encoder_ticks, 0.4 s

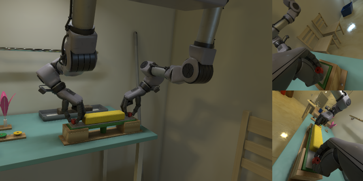R joints 1 -2 89 37 -76 -78, 416 -145 91, 7 5 -100, 31 95 7, 18, tips 15 31 124, 22 64 125, 5 63 125, -12 43 56, -28 40 50. L joints 20 -5 63 32 -103 -122, 417 138 92, 1 -9 -100, 58 81 -7, 17, tips 15 -30 124, 22 -62 125, 5 -62 125, -12 -43 55, -28 -40 51. Torso joints 631. Base. Camera -503 423 431, 82 -53 -20, -53 -85 7
2060,2027,3057,2473,1185,1164,18,15,31,124,22,64,125,5,63,125,-12,43,56,-28,40,50,2277,1994,2768,2407,874,660,17,15,-30,124,22,-62,125,5,-62,125,-12,-43,55,-28,-40,51,631,0,0,2048

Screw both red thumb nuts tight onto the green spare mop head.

1964,1949,3131,2282,1395,1449,3,18,56,114,21,50,120,5,52,120,-12,44,55,-27,40,51,2456,1904,2396,2094,843,196,2,18,-58,113,21,-47,120,5,-49,119,-12,-43,55,-28,-40,51,631,0,0,2048
